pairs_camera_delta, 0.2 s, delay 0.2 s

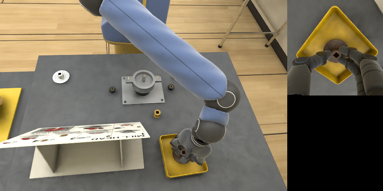R 161 224 724, -7 51 86, -73 -61 30, 16, tips 0 -20 176, 15 19 178, -15 18 178. Base. Camera 763, 7 -51 -86

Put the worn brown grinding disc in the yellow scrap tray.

position x=-1 y=+1 z=+1 grip=+2 thumb thumb_x=+0 thumb_y=-2 thumb_z=+0 index index_x=+0 index_y=+2 index_z=+0 middle middle_x=+0 middle_y=+2 middle_z=+0 | base forward=+0 left=+0 turn_left=+0.0
